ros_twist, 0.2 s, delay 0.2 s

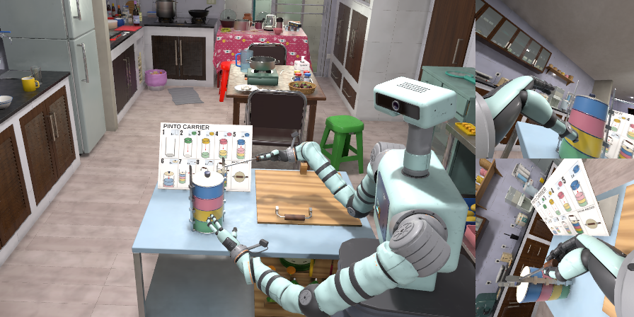R 477 -488 243, 76 64 6, 58 -65 -49, 9, tips 13 27 105, 20 48 105, 5 48 105. L 560 -144 148, 30 -95 0, -80 -25 -55, 81, tips 13 10 103, 18 -89 104, 3 -90 105. Base. Camera 351 1077 988, 12 -89 -43, -99 -15 3

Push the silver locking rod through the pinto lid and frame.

right_twist: {linear: {x: 0.101, y: 0.085, z: -0.001}, angular: {x: 0.00, y: 0.00, z: 0.00}}
right_gripper: {position: 0.000}
right_thumb: {thumb_x: 0.000, thumb_y: 0.000, thumb_z: 0.000}
right_index: {index_x: 0.000, index_y: 0.000, index_z: 0.000}
right_middle: {middle_x: 0.000, middle_y: 0.000, middle_z: 0.000}
left_twist: {linear: {x: -0.001, y: 0.000, z: 0.002}, angular: {x: 0.00, y: 0.00, z: 0.00}}
left_gripper: {position: 0.081}
left_thumb: {thumb_x: 0.000, thumb_y: 0.000, thumb_z: 0.000}
left_index: {index_x: 0.000, index_y: 0.000, index_z: 0.000}
left_middle: {middle_x: 0.000, middle_y: 0.000, middle_z: 0.000}
cmd_vel: {linear: {x: 0.000, y: 0.000}, angular: {z: 0.00}}
